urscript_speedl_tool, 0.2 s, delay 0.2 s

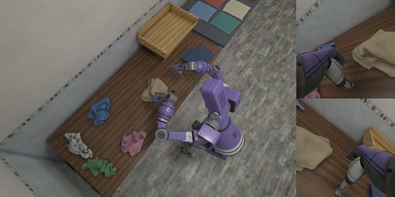R 292 1415 891, 0 100 0, -80 0 60, 96, tips 15 -12 123, 21 106 124, 4 106 125, -13 107 122. L 112 1442 612, 1 100 0, 94 -1 -35, 62, tips 15 -9 124, 21 -85 126, 4 -86 125, -12 -86 122. Base. Camera 1583, 2 91 41, 100 -2 0

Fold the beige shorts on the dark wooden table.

speedl(in_tool([0.000, 0.000, 0.000, 0.00, 0.00, 0.00]), a=5) # right
rq_move(0) # right
set_thumb([0.000, 0.000, 0.000]) # right
set_index([0.000, 0.000, 0.000]) # right
set_middle([0.000, 0.000, 0.000]) # right
set_ring([0.000, 0.000, 0.000]) # right
speedl(in_tool([0.097, -0.043, 0.111, -0.01, -0.01, -0.18]), a=5) # left
rq_move(113) # left
set_thumb([0.000, -0.001, 0.001]) # left
set_index([0.000, -0.002, 0.000]) # left
set_middle([0.000, 0.000, 0.000]) # left
set_ring([0.000, 0.000, 0.000]) # left
set_base([0.000, 0.000, 0.00])
